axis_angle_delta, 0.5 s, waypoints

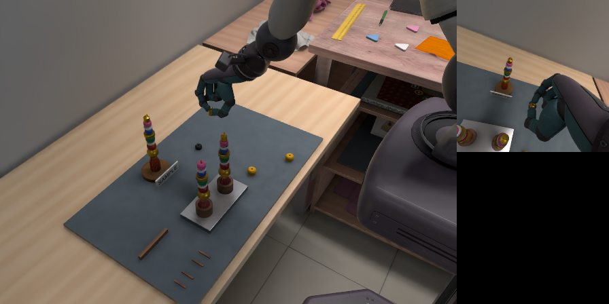R 528 26 960, 4 25 -97, 99 -14 0, 3, tips 18 34 106, 18 59 108, 6 45 63, -10 43 56, -22 42 51. Base. Camera 60 566 1512, 45 -58 -68, -79 -61 -1

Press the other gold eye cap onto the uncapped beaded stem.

position: -6.2 9.9 -0.5; rotation: 0.01 0.01 1.00 16.7; gripper: 0.0; thumb: 0.0 0.6 -0.2; index: 0.1 -0.6 -0.3; middle: 0.0 -0.1 0.0; ring: 0.0 0.0 0.0; little: 0.0 0.0 0.0
base: 0.0 0.1 0.0
